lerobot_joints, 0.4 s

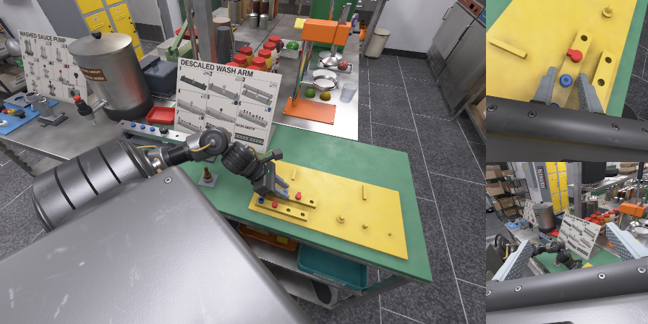R joints 111 38 -55 143 -40 -11 -47, 325 11 581, 20 97 -10, 97 -19 15, 110. L joints 4 47 -9 121 -61 -23 -120, 457 270 41, 51 -53 -68, -72 -69 0, 32. Torso joints 818. Base. Head 50 49. Camera 101 60 631, 42 50 -75, 76 -64 0
{"right_j1.pos": 110.8, "right_j2.pos": 38.2, "right_j3.pos": -54.6, "right_j4.pos": 143.2, "right_j5.pos": -40.4, "right_j6.pos": -11.1, "right_j7.pos": -47.0, "right_grip.pos": 100, "left_j1.pos": 3.9, "left_j2.pos": 47.3, "left_j3.pos": -8.7, "left_j4.pos": 121.4, "left_j5.pos": -60.5, "left_j6.pos": -22.6, "left_j7.pos": -120.1, "left_grip.pos": 29, "t1.pos": 817.7, "forward.pos": 0.0, "left.pos": 0.0, "turn_left.pos": 0.0, "pan.pos": 49.9, "tilt.pos": 48.8}

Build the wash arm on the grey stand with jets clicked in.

{"right_j1.pos": 110.8, "right_j2.pos": 38.3, "right_j3.pos": -54.6, "right_j4.pos": 143.2, "right_j5.pos": -40.4, "right_j6.pos": -11.1, "right_j7.pos": -47.0, "right_grip.pos": 100, "left_j1.pos": 4.0, "left_j2.pos": 47.3, "left_j3.pos": -8.7, "left_j4.pos": 121.3, "left_j5.pos": -60.6, "left_j6.pos": -22.4, "left_j7.pos": -120.2, "left_grip.pos": 0, "t1.pos": 817.6, "forward.pos": 0.0, "left.pos": 0.0, "turn_left.pos": 0.0, "pan.pos": 49.8, "tilt.pos": 48.8}
